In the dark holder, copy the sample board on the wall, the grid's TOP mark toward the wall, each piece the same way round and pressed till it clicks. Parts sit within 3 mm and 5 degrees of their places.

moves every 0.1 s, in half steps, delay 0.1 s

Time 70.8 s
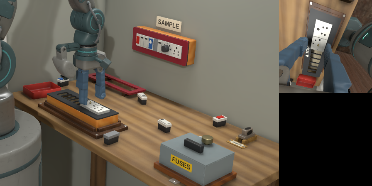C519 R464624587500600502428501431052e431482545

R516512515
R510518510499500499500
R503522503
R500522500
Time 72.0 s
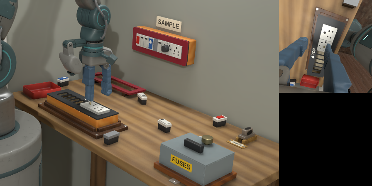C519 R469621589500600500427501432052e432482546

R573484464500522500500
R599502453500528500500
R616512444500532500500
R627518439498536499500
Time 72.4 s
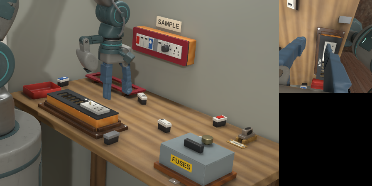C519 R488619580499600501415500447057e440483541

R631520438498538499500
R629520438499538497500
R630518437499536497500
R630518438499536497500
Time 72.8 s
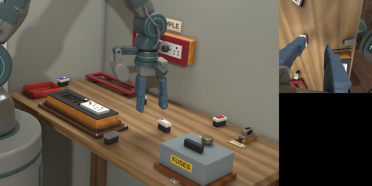C519 R514623568499600501405499470057e457490540

R627518441499536497500
R612516447499532498500
R589514457498526498500
R558516471499518496500
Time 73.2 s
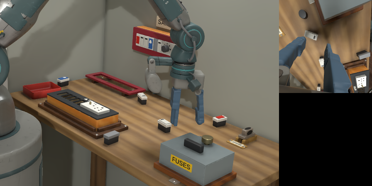C519 R537627558499600501400499492057e471499536

R533518485498510496500
R512512495
hold
hold
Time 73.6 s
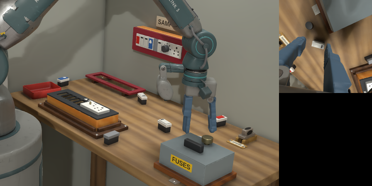C519 R542630556500600500400500496057e474501536

hold
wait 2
R498498502
hold
hold
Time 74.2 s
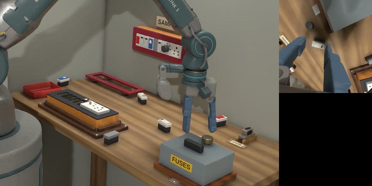C519 R542630556501600500400501496057e474501536

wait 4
R494516500
R492534500500502502500
R494544498
R498538498
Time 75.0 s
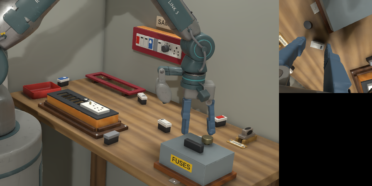C519 R541634556500600500400500497057e477504537

R496524500
hold
R498498500
R498496498500500500460
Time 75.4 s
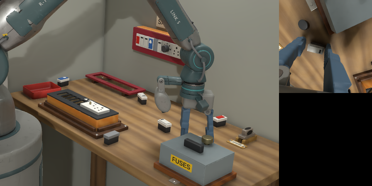C519 R541639556500600500400500497057e479506537

R498498498500500500460
R498498500500500500460
R498498500500500500460
R498498500500500500490
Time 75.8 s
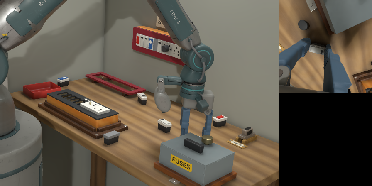C519 R541639556499600500400499497044e479506537

R498498500500500498490
R498498500500500498490
hold
hold
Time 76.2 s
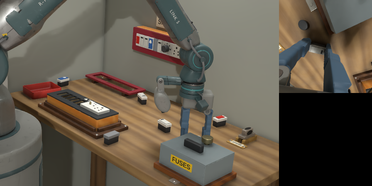C519 R541639556500600500400500497043e478505537

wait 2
R496476502500502500500
R492452504500506500500
R480434512500518500500
R464438520500530500500
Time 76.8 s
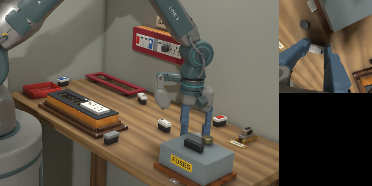C519 R541635556500600500400500499043e476503537

R443450536500550500500
R422464547500568500500
R401474559500588502500
R387478566501600502500
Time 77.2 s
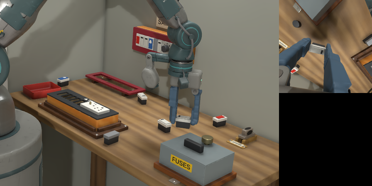C519 R528624564501600500407501538043e462493539

R379480571501606502500
R375480574500608500500
R376480574501610501500
R377480574502610501500
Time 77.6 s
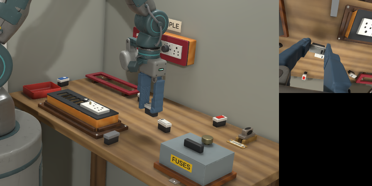C519 R507621576501600500449501586043e451488543

R378480573502610501500
R380480571502608500500
R389482565502600500500
R403484558502588501500
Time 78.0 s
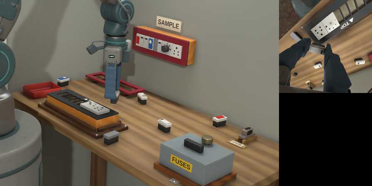C519 R480617593501600500531500595043e434483546

R424496545503568501500
R444508532503550501500
R466526518501530502500
R481534509501516501500
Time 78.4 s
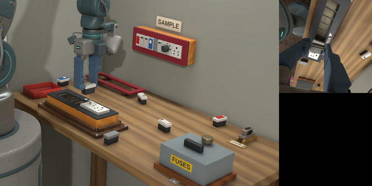C519 R465617601501600500569499572043e430483549

R493526501
hold
hold
hold
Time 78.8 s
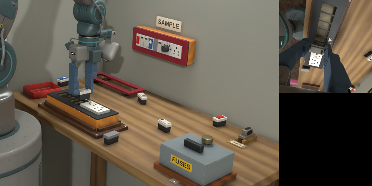C519 R464622602501600501572499569043e431484552

hold
hold
hold
hold
R500496497
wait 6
R500504497
R500510500501500501500
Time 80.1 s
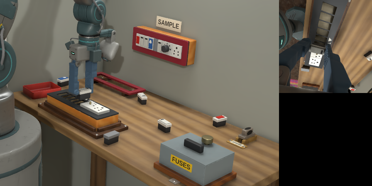C519 R464622602501600501572499570043e431484552

R500518500
R499524499
R499528496
R497526497
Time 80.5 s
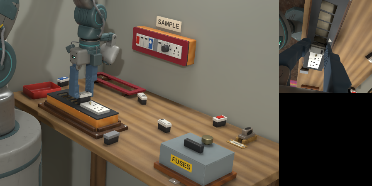C519 R464626602500600501572499570043e434486555

R499516499
hold
hold
hold
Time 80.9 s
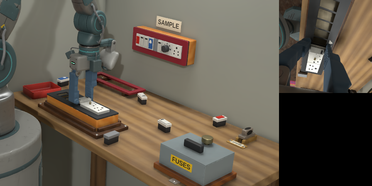C519 R464629602500600501572499570043e435487557

R500498497500502500510
R500498497500502500508
R500498497500500500500
hold
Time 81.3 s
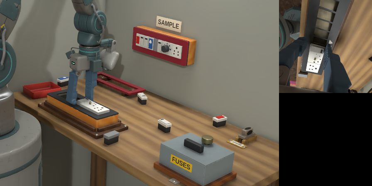C519 R464629602500600501572499569054e435487557

R499492499
R499480499
R499472499
R499468499
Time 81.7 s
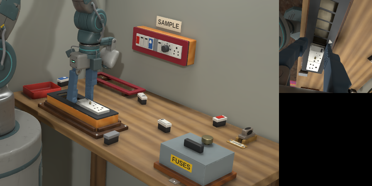C519 R464627602500600501572499569052e434486556

R494476492
R481488479
R474502472499500501500
R475512476
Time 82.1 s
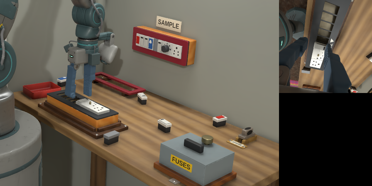C519 R462624599500600501572500569052e431484552

R486518486
R494524492
R499522496
hold
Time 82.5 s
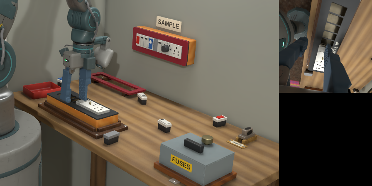C519 R460627598500600501572500569052e432484553

hold
R499496496
R500472494
R505446489
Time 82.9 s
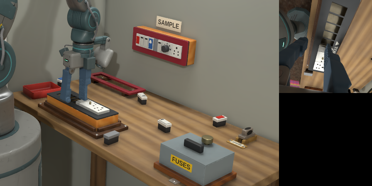C519 R460625598499600500572500569052e431484551

R512432481500500500505
R523448467500498500500
R536474454
R554504433500496500500
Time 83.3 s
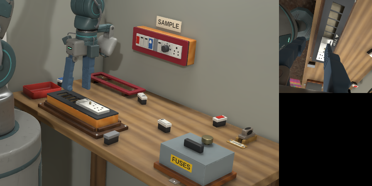C519 R465616592499600500571500570057e428480542

R570524414500496500500
R579540401499494499500
R581544397499494499500
R573540406499494499500
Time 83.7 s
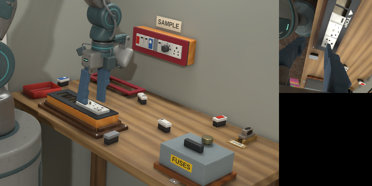C519 R480623574499600501569500573057e437482539

R561532422499496499500
R541528448
R523524468
R508516488
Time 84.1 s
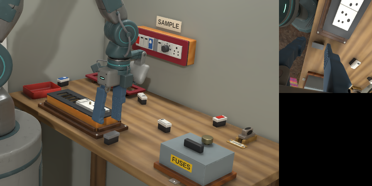C519 R489628563499600501568500574057e445484537

R502506496499498499500
R499498499
hold
hold
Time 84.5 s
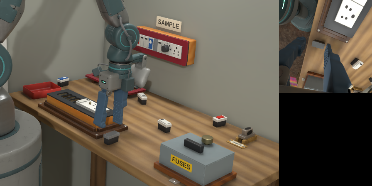C519 R490630562499600500567500574057e447485538

hold
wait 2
R500512500
R501524501
R501532501
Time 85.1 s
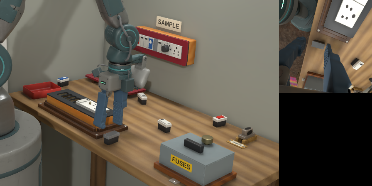C519 R490631562499600500567500574057e447485538

R500530500500500497500
R499528499
R499524499
R499514499
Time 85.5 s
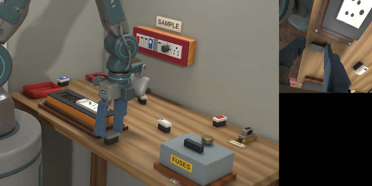C519 R490638562500600500567500574057e454489542

hold
hold
R499498499500500500460
R499498499500500500460
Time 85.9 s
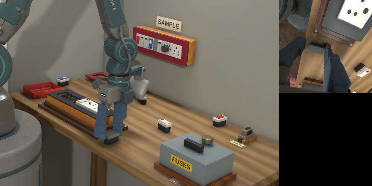C519 R490639562501600500567500574057e454489542

R499498499500500500460
R497498500500500500460
R497498500500500500490
R499498499500500500490
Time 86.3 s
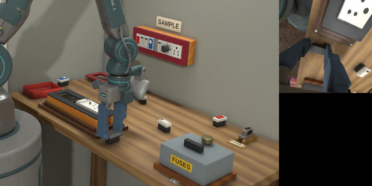C519 R490639562500600500567500574043e454489542

R499498499500500500490
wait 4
R499474499
R500448500
R499416501
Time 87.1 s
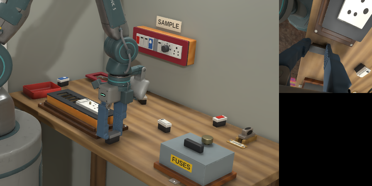C519 R490636562500600500567500574043e450487540

R496402504
R489410515
R479432530500502500500
R466460552
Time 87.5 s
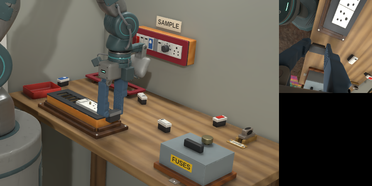C519 R489619564501600500567499574043e436480534

R451480571500502500500
R435498592500504500500
R424508609500506500500
R420512616503506500500
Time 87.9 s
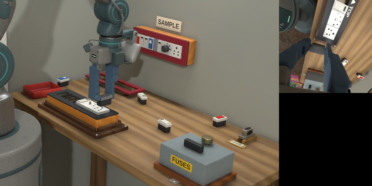C519 R478616580501600499569500572043e432480540

R422512615503504500500
R433510597504504501500
R446510576
R465516547503502503500
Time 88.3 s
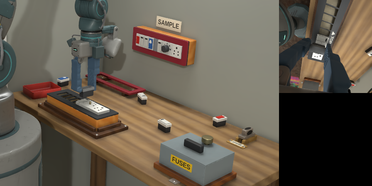C519 R464618601502600499571499570043e429483550

R482524524
R493518510
hold
hold
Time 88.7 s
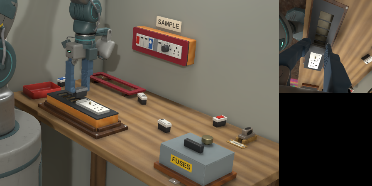C519 R461622606501600499572500570043e430485554

hold
hold
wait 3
R499502496
R497508497
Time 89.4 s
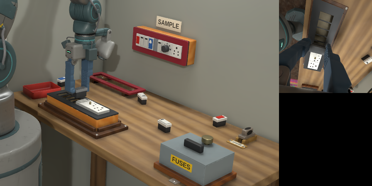C519 R461622606501600500572500570043e430485554

R497518497
R499524499
R499528496
R499526496
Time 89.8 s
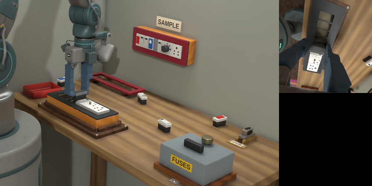C519 R460626606501600500572500570043e432487558

R499516499
R499506499501500499500
hold
hold
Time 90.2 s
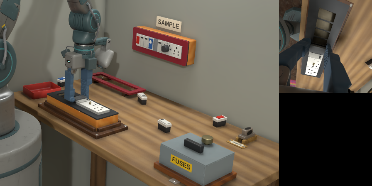C519 R460630606501600500572499570043e433487559

R500496497500500500510
R500496497500500500508
hold
hold
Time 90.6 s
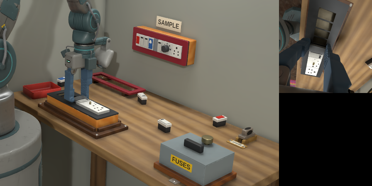C519 R461629606501600500572499570052e433487559

hold
R499488499
R499480499
R499472499
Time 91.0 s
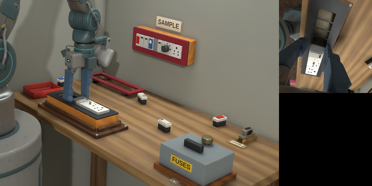C519 R460628606501600500572499570052e432487558

R497474497
R486484486
R476496473
R476508473501500501500
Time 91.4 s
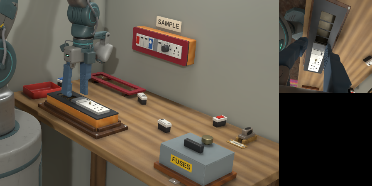C519 R458625604501600500572499570052e430485554

R483514480
R493524490
R496526496499500501500
R497520497
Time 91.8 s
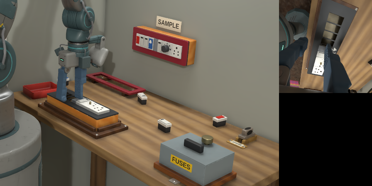C519 R456627602501600501572499570052e430485555

hold
hold
R497496497
R496474501
R495452514503500503500
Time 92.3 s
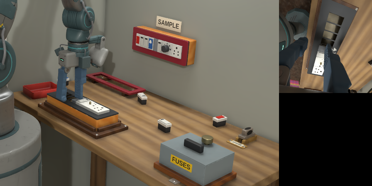C519 R456626602500600500572500570052e429484554

R490442527504500504500
R485458550507498507500
R480482575510496510500
R473502605513496513500
